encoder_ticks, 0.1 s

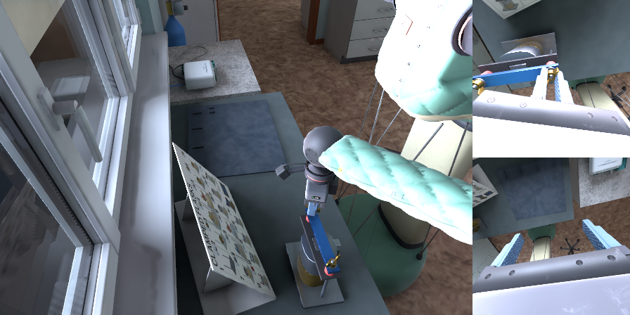R joints 99 61 -68 114 108 -115 59, 633 -333 609, 0 0 -100, 0 -100 0, 110. L joints 74 74 -88 132 77 -82 -146, 544 353 205, 0 0 -100, -40 -91 0, 15. Torso joints 768. Camera 792 831 882, -9 -72 -69, -99 17 -4
3178,2737,1277,3348,3274,739,2715,110,2889,2895,1044,3549,2926,1112,392,15,768

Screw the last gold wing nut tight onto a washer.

3178,2737,1277,3348,3273,739,2715,110,2888,2896,1044,3550,2926,1112,392,30,768
